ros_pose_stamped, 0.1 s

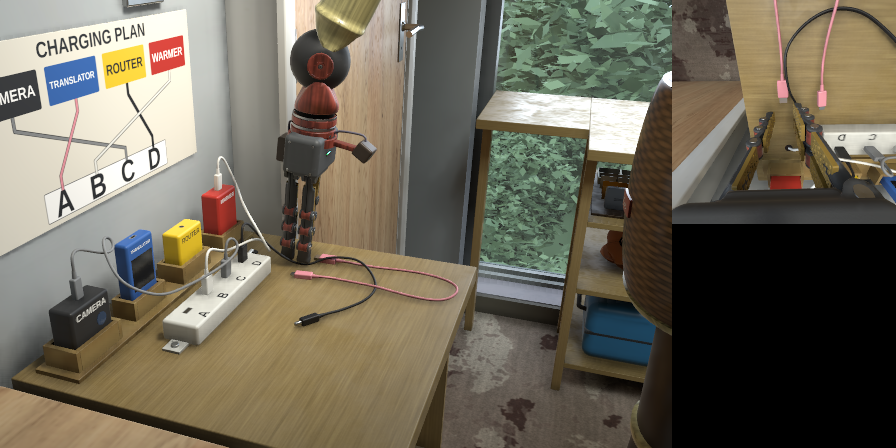R 674 140 26, 11 0 -99, 4 100 0, 30. Base. Camera 378 1036 457, 24 -89 -39, -96 -26 1
pose: {position: {x: 0.6737, y: 0.1404, z: 0.0260}, orientation: {x: 0.022, y: 0.998, z: 0.000, w: 0.055}}
gripper: {position: 0.0301}
base: {forward: 0.0000, left: 0.0000, turn_left: 0.000}

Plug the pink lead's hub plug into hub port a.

pose: {position: {x: 0.6658, y: 0.1415, z: 0.0235}, orientation: {x: 0.021, y: 0.998, z: 0.000, w: 0.056}}
base: {forward: 0.0001, left: 0.0000, turn_left: 0.000}
